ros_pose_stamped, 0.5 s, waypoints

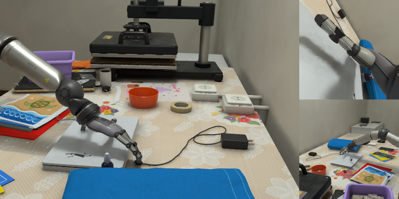R 383 -751 9, 0 -24 -97, 53 -83 20, 81, tips 102 1 26, 19 100 99, 3 103 102, -14 114 89. Camera 5 -1340 430, 59 72 -35, 78 -63 2
pose: {position: {x: 0.3826, y: -0.7511, z: 0.0088}, orientation: {x: 0.955, y: 0.272, z: -0.034, w: 0.117}}
gripper: {position: 0.0806}
thumb: {thumb_x: 0.1024, thumb_y: 0.0009, thumb_z: 0.0262}
index: {index_x: 0.0186, index_y: 0.0997, index_z: 0.0993}
middle: {middle_x: 0.0032, middle_y: 0.1035, middle_z: 0.1023}
ring: {ring_x: -0.0138, ring_y: 0.1141, ring_z: 0.0892}

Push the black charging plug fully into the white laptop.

pose: {position: {x: 0.3826, y: -0.7512, z: 0.0058}, orientation: {x: 0.954, y: 0.272, z: -0.036, w: 0.117}}
thumb: {thumb_x: 0.1025, thumb_y: 0.0009, thumb_z: 0.0267}
index: {index_x: 0.0187, index_y: 0.1010, index_z: 0.0983}
middle: {middle_x: 0.0033, middle_y: 0.1036, middle_z: 0.1023}
ring: {ring_x: -0.0137, ring_y: 0.1140, ring_z: 0.0897}
